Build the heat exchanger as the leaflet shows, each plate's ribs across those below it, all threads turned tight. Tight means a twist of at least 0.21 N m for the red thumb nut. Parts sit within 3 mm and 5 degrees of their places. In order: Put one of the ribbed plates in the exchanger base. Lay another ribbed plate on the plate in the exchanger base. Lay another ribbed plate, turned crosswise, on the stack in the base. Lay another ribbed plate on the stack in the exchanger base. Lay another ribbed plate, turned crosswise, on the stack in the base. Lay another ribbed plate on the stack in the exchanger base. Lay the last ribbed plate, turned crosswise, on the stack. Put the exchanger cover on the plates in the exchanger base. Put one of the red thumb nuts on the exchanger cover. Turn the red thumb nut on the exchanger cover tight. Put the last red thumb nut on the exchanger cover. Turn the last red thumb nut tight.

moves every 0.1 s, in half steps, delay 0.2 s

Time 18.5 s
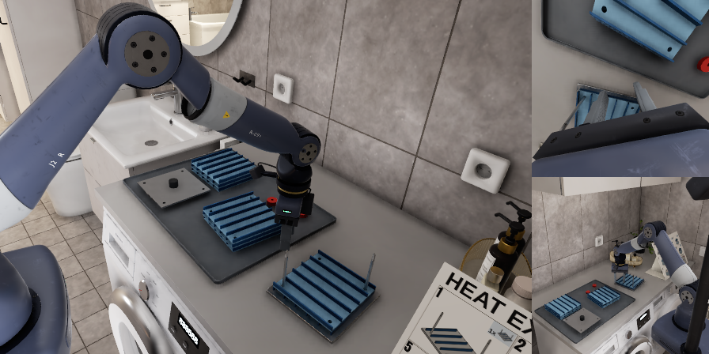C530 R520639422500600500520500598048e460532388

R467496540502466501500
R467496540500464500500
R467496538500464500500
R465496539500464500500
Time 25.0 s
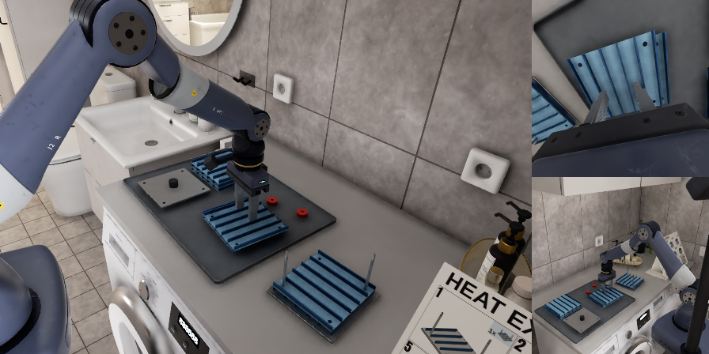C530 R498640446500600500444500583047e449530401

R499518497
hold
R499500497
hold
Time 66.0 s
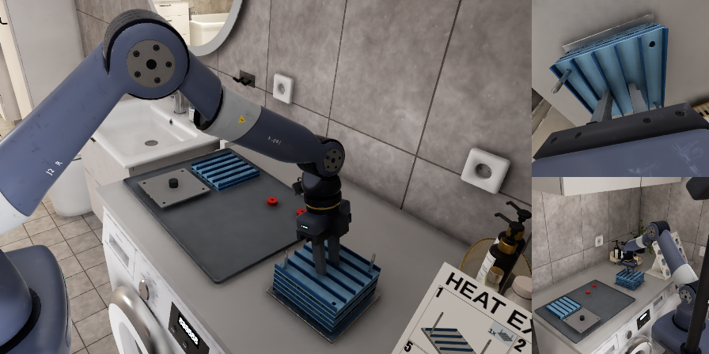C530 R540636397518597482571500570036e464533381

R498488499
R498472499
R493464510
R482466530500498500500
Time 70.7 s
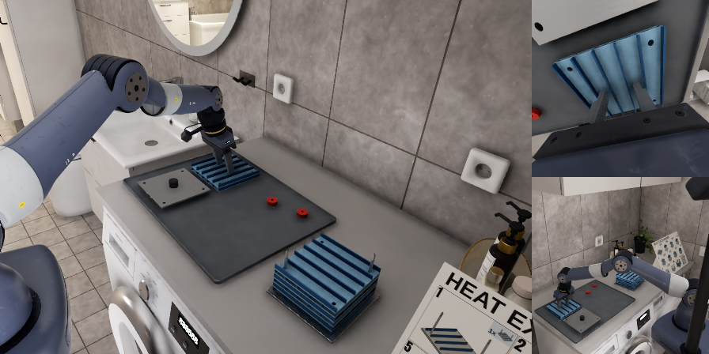C530 R479648515520597516437500578048e434561433

hold
hold
R501498498502500501460
R501498498502500501460
R499496497500500500460
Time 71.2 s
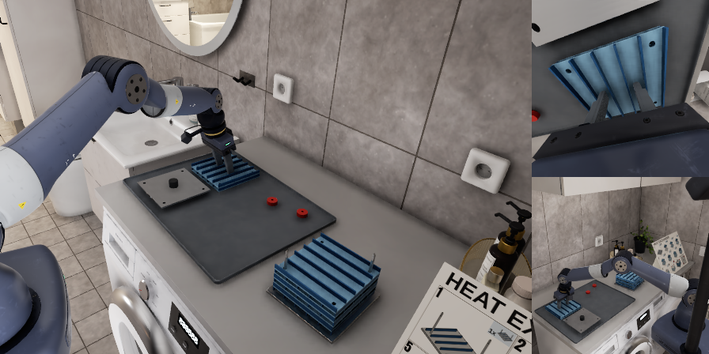C530 R479649515520597516437500578048e435561434

R499496497500500500463
R499498497
hold
R499488496
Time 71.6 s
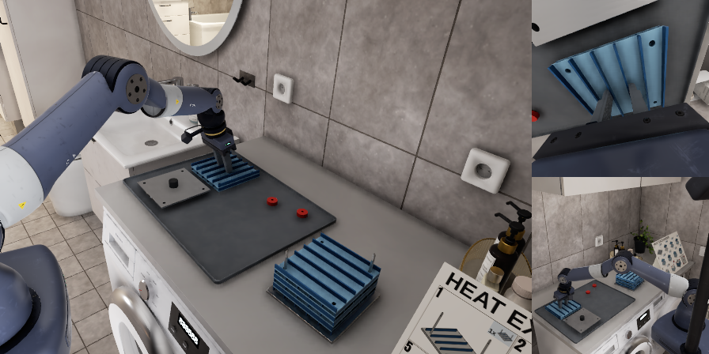C530 R479649515520597516437500578032e435561434

R500472494
R509458478
R523452453
R538456426500498500500
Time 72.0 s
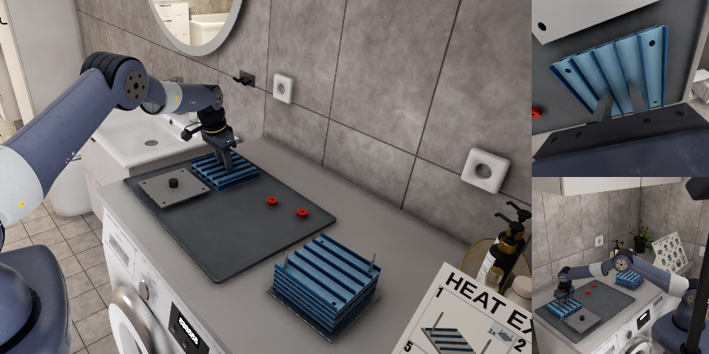C530 R480645514520597517437500578032e435559433

R542466411
R547472404500498500500
R548472400
R548474400500498500500
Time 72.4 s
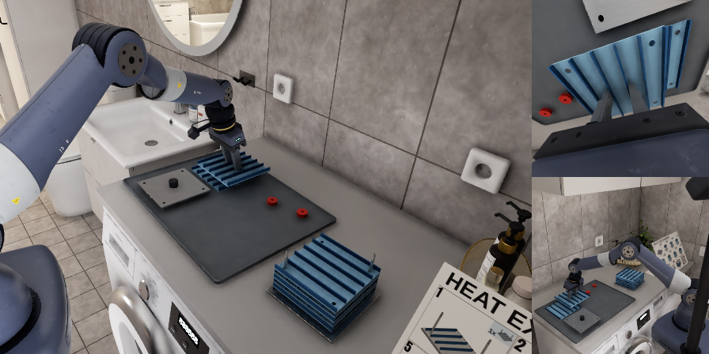C530 R488637498520596517436500577032e437545424

R548474400498498499500
R550474400498498499500
R549474402499498502500
R548474400499496502500
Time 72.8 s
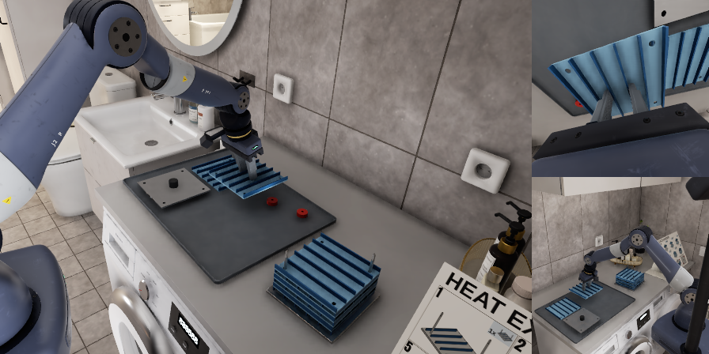C530 R499632477520596517435500576032e442533411

R548474400
R547474402
R547476404500498500500
R547476402
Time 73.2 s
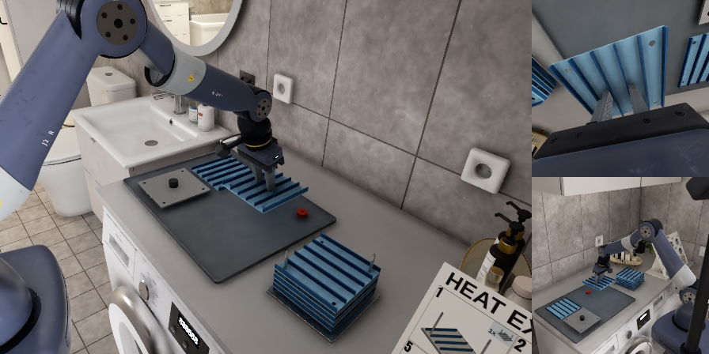C530 R510627456519597518433499574032e446526399

R549476402500498500500
R547478402
R550480400500498500500
R549486402500496500500
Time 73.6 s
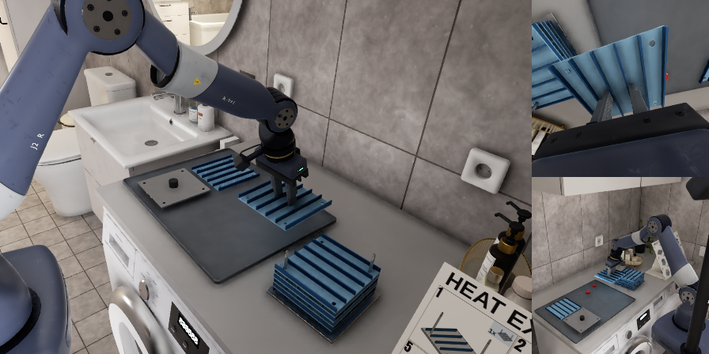C530 R521622434518597518432499573032e449522388

R549492402
R546500405
R544506407499498497500
R537506421
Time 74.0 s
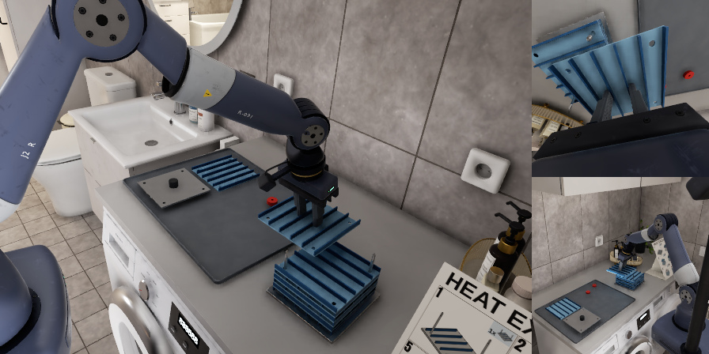C530 R532620413518597519431499572032e453521377

R525504445500500500500
R514502469
hold
R499498496
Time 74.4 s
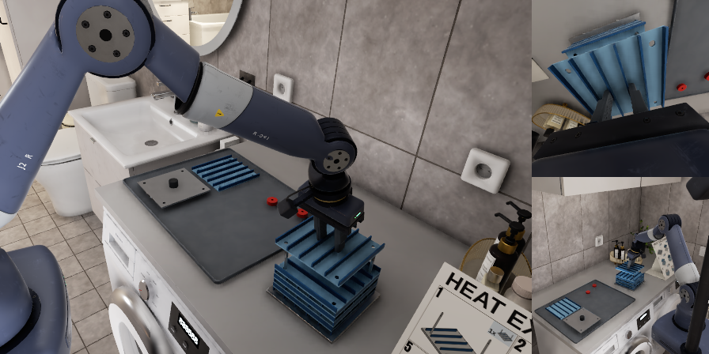C530 R540622399518597519430499571032e458523370

hold
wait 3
R497498501
hold
hold
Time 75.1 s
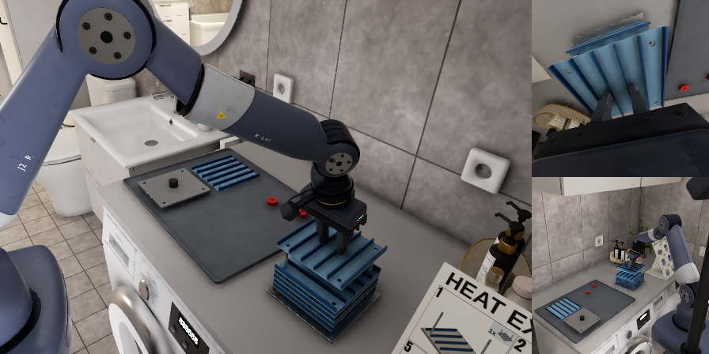C530 R540622397518597518430500571032e458523369

hold
R498504499
R499510497
R499512497
R499510497
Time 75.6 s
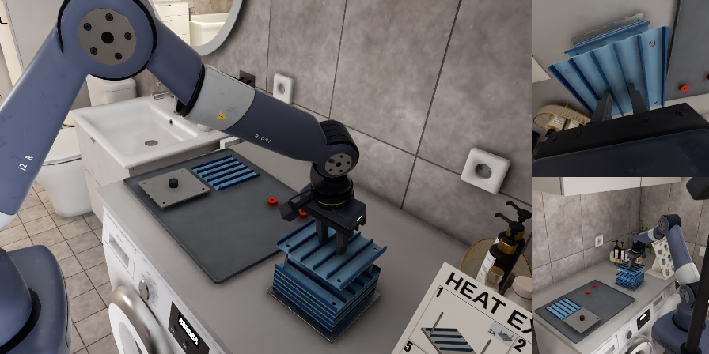C530 R540623398518597518430500571032e459523370

R498510499
R498510499
hold
R498500499
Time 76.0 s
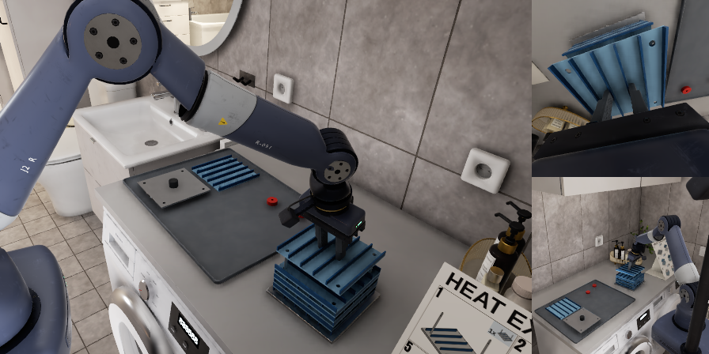C530 R540626398518597518430500571032e460525370

hold
hold
R498508499
R499516497
R497522497
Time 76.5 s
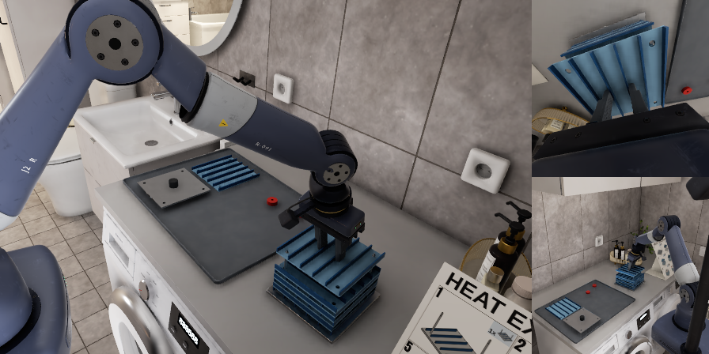C530 R540626398518597518430500571032e460525370

R496522499
R496532499
R496538499
R496540499
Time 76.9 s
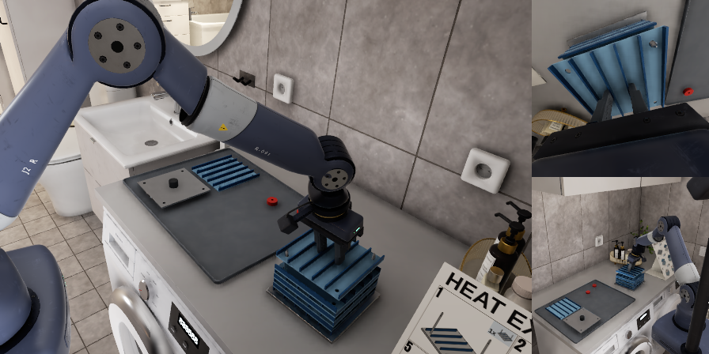C530 R540628398519596519430500571032e461526370

hold
hold
R496526499
R496514499
R496500499
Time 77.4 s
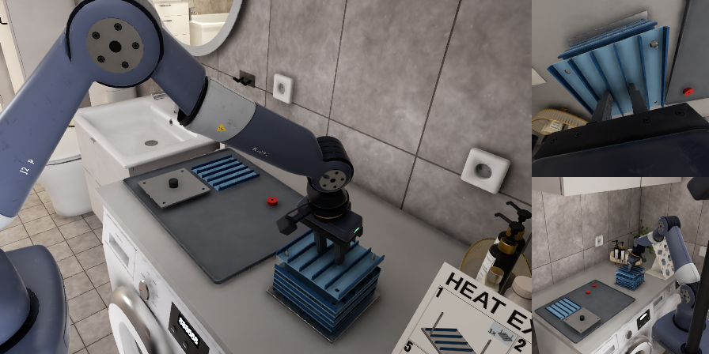C530 R540628398520596519430500571032e461526370

R496490499
R498488499
hold
hold
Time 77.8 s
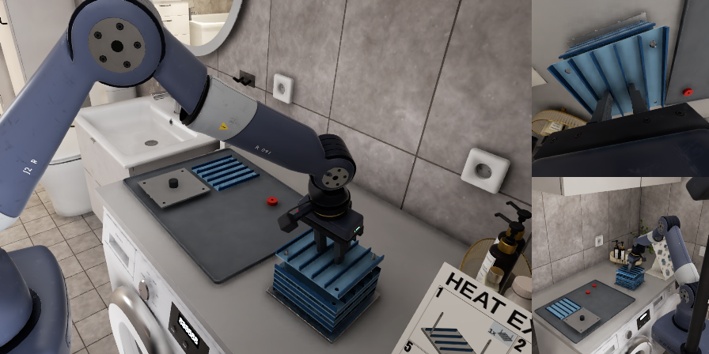C530 R540627398518597518430500571032e460526370

hold
R497498497
R496498499
R496498499
R498500499
R498508499
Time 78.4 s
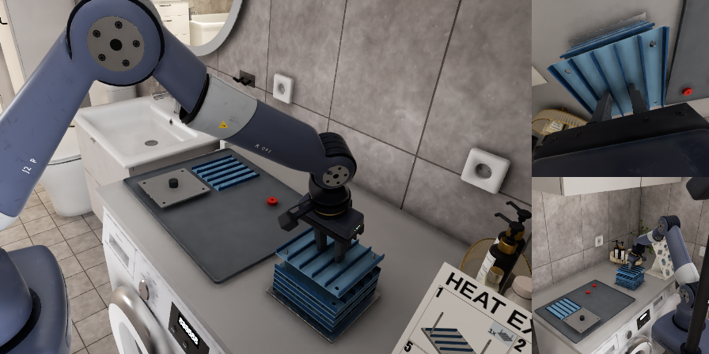C530 R540627398518597518430500571032e460525370

R498516499
R498518499
R499520497
R498524499
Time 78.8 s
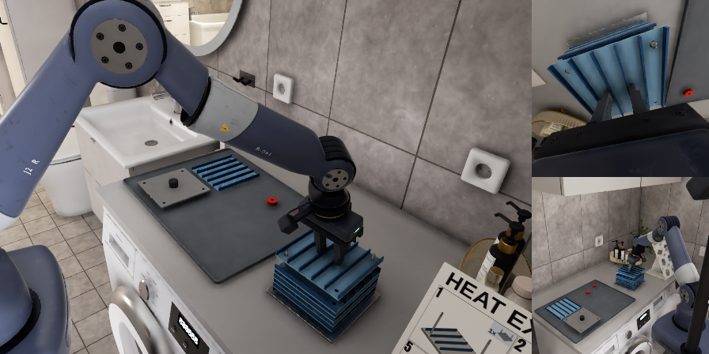C530 R540629398518597518430499571032e461526370

R498526499499502496500
hold
hold
hold
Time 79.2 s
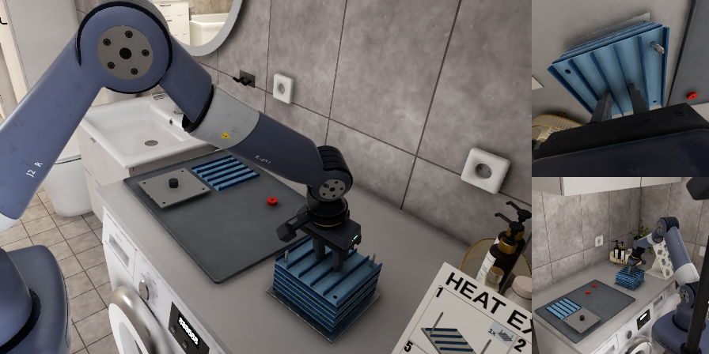C530 R540633398519596519430500572032e462527370

R498498499500500500500
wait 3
R498498499500500500516
hold
hold
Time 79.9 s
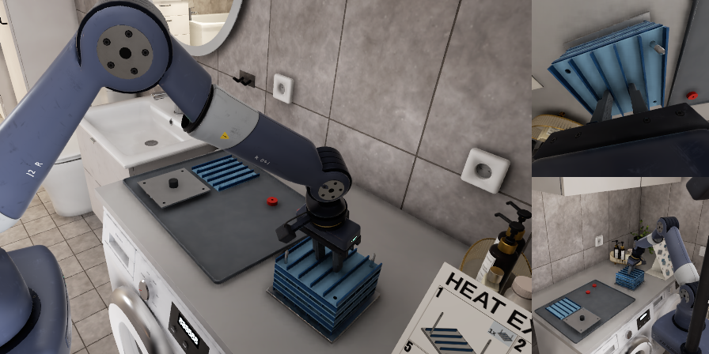C530 R540633398519596519430500571033e462527370

hold
R499494497
R499482497499500502500
R496470507
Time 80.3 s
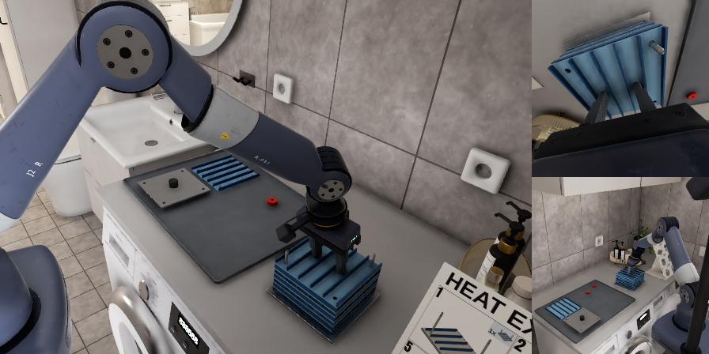C530 R540633398519596519430500571048e462527370

R487468523
R474474544
R462484568
R455496584500502500500
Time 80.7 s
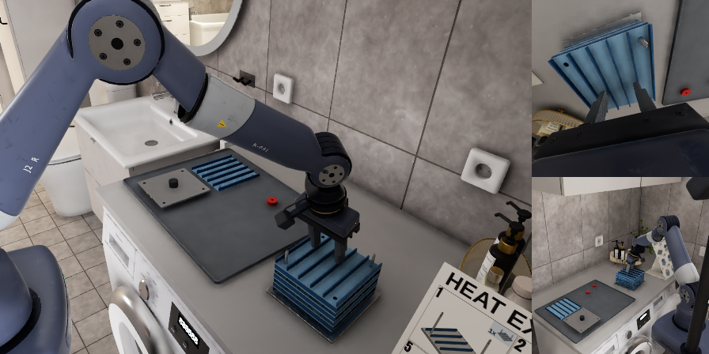C530 R538627401519597518430500572048e460525371

R451502590
R451506591500502500500
R451506590
R451508591500502500500
